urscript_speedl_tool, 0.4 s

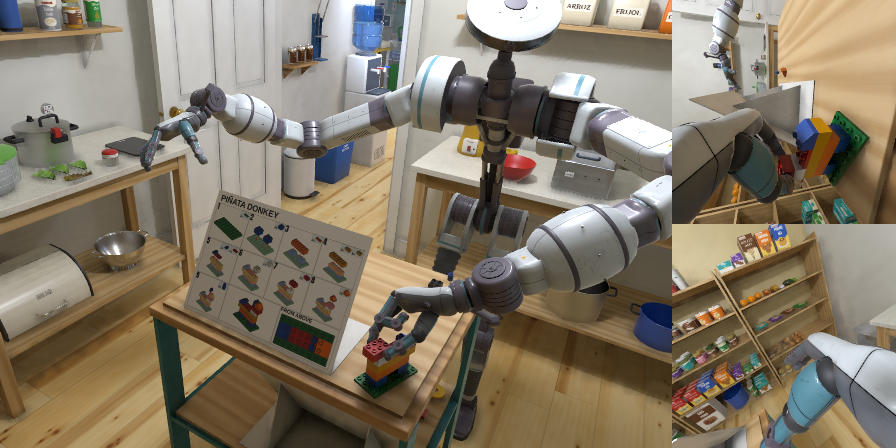R -412 482 1279, 27 59 -76, -94 0 -33, 119, tips 21 -14 152, 30 130 154, 6 130 155. L 129 655 768, -63 59 -50, 64 4 -77, 13, tips 20 -35 153, 23 -82 154, 9 -56 78. Base. Camera 1628, 3 45 89, 100 -6 0

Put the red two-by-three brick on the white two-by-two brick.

speedl(in_tool([0.000, 0.000, 0.000, 0.00, 0.00, 0.00]), a=5) # right
rq_move(0) # right
set_thumb([0.000, 0.000, 0.000]) # right
set_index([0.000, 0.000, 0.000]) # right
set_middle([0.000, 0.000, 0.000]) # right
speedl(in_tool([-0.006, -0.002, -0.002, -0.01, 0.00, 0.01]), a=5) # left
rq_move(222) # left
set_thumb([-0.006, 0.027, 0.005]) # left
set_index([-0.003, -0.028, 0.006]) # left
set_middle([0.000, 0.000, 0.000]) # left
set_base([0.000, 0.000, 0.000])
